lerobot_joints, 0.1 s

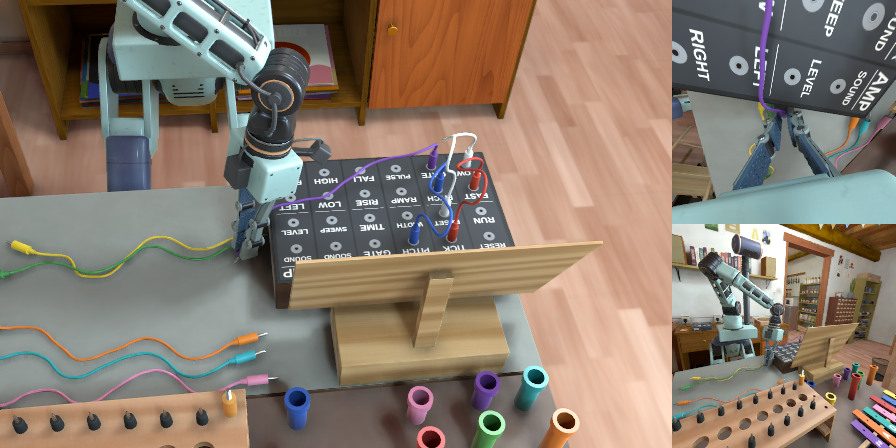R joints 30 52 67 117 -71 65 -43, 462 99 39, 11 -20 -97, 88 47 0, 11. Torso joints 264. Base. Camera 1192 105 933, -64 11 -76, 11 99 5
{"j1.pos": 29.6, "j2.pos": 51.5, "j3.pos": 66.6, "j4.pos": 116.5, "j5.pos": -70.7, "j6.pos": 65.2, "j7.pos": -43.3, "grip.pos": 8, "t1.pos": 263.6, "forward.pos": 0.0, "left.pos": 0.0, "turn_left.pos": 0.0}

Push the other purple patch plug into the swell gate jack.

{"j1.pos": 31.0, "j2.pos": 50.6, "j3.pos": 68.1, "j4.pos": 116.1, "j5.pos": -68.8, "j6.pos": 65.4, "j7.pos": -44.4, "grip.pos": 0, "t1.pos": 263.6, "forward.pos": -0.2, "left.pos": -0.2, "turn_left.pos": 0.0}
